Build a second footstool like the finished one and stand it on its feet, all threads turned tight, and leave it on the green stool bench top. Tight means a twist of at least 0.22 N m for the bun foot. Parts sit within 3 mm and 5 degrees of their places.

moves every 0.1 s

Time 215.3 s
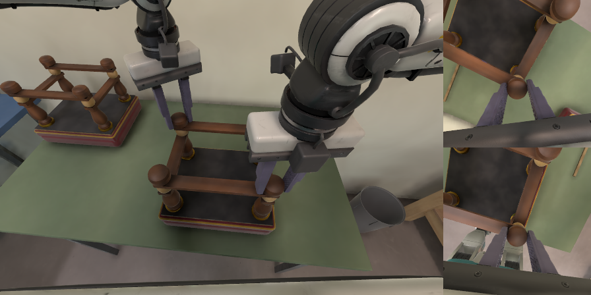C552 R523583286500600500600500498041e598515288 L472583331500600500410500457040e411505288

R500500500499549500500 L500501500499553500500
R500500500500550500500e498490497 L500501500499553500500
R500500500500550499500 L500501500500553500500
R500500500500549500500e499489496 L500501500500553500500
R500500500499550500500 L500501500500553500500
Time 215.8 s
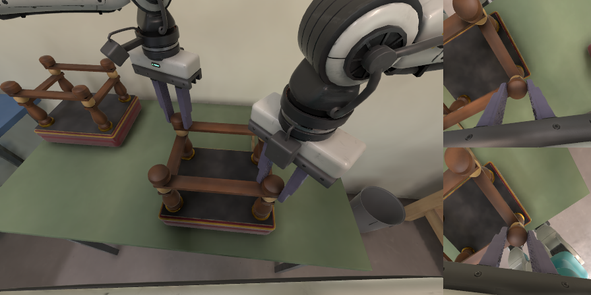C552 R523583286500600500559500419041e598510286 L472583331500600500415500552040e410510289

R500500500499550500500 L500501500500553500500
R500500500500550500500e497489496 L500501500500554500500
R500500501500551500500 L500501500499555500500
R500500500500549500500 L500500500499553500500e499505501
R500500500500542500500 L501500500499544499500
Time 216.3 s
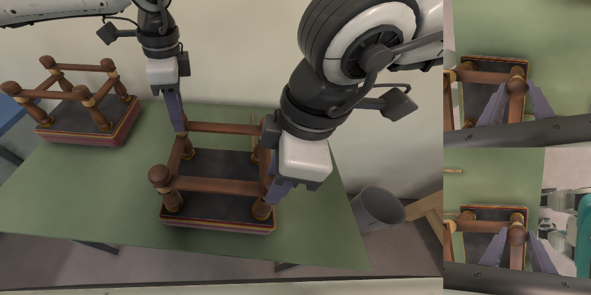C552 R523584286500600500480500402041e597505284 L472584331500600500487500599042e409514290

R500500500500531500500e498491496 L500500500500533500500
R500500500500518500500 L500500500500519500500
L500500500
hold
hold
R500500500500501500517 L500500500500501500518
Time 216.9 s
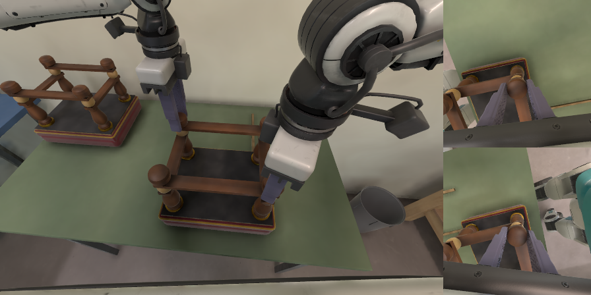C552 R523584286500600500453500412041e597502283 L472584331500600500517500599040e409515290

hold
hold
hold
hold
L500500500500501500500
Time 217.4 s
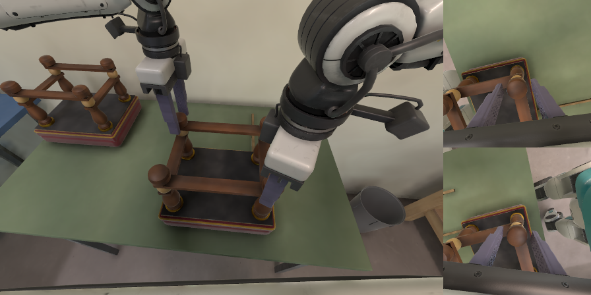C552 R523584286500600500452500412058e597502283 L472584331500600500518500598058e409515290

R500496500 L500496500
R500488500 L500489499500499500500
R500477502500496500500 L500479497500495500500
R501465506500489500500 L499467495500488500500
R501466510500479500500 L499465491500479500500
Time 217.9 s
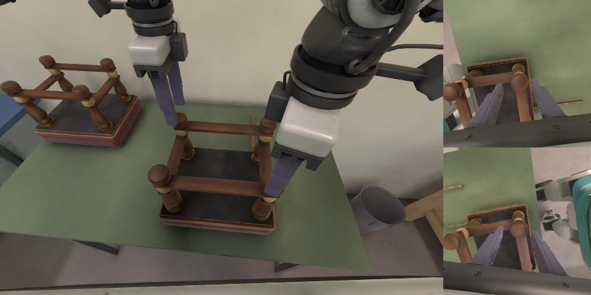C552 R523572288499600500463500407058e598500281 L471572329500600500505500600058e409511289

R501479515500468500500 L499473486500469500500
R502491520500461499500e499508506 L498484483500463500500e494482490
R502497521500458499500e499510507 L498492482500461500500
R502499520500458500500e499512507 L498495482500460500500
R502501520500458500500e499512507 L498498482499460500500
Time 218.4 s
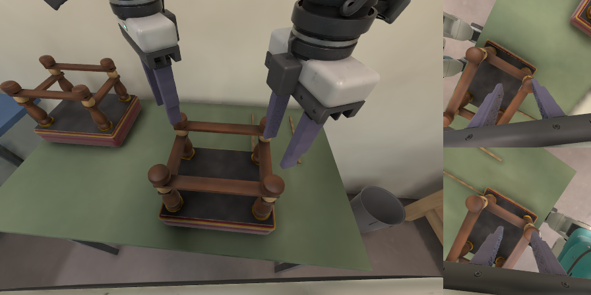C552 R524568298500600499536499407058e598504284 L470565320500600500439500579058e405502283

R502501521501458500500 L499499482499461500500
R502500521501458500500 L499500482500461500500
R502500520501458500500 L498499482500460500500
R501500520500457500500 L498499482500460500500
R501500521500457500500e495508506 L498500482499460500500e497486488
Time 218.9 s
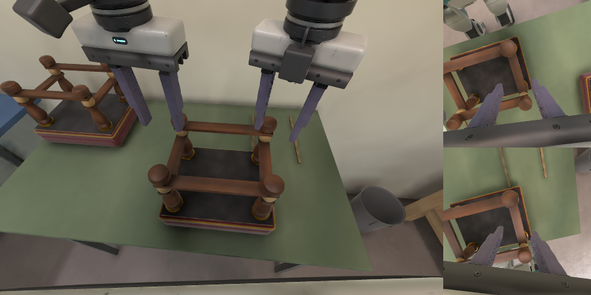C552 R525568309500600499592500461058e596511288 L470565310500600500401500516058e402497278

R502501521501458500500e495506505 L498501482499461500500
R502500520501458500500 L499500482500461500500
R502500520501458500500 L499501482500460500500
R502502521501458500500 L498502482500460500500
R502505520500458500500 L498503482499461500500
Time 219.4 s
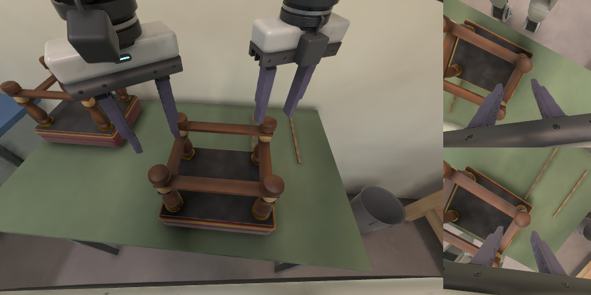C552 R526568321499600500592501538058e594516291 L469566300500600501417500444058e400490271

R502514517500463499500 L498506482499461500500
R501528514501472500500e499513504 L498512482500460500500e501487488
R501533509501482500500 L499520484500465500500e503490491
R501527503501492500500 L499530487500473500500e505496499
R500516501 L499532492499482500500
